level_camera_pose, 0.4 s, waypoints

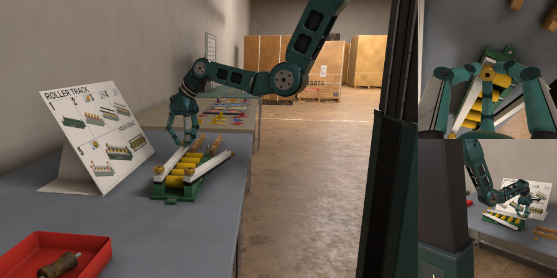R -80 269 1093, 0 100 0, 97 0 -25, 23, tips 0 -19 152, 17 10 152, -17 10 152. Base. Camera 349, 0 23 97, 100 0 0
R480567523500600500597500475023t500500500i500500500m500500500 B500500500

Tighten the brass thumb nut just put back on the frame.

R480567523500600500600500493027t500497501i502502501m498501500 B500500499
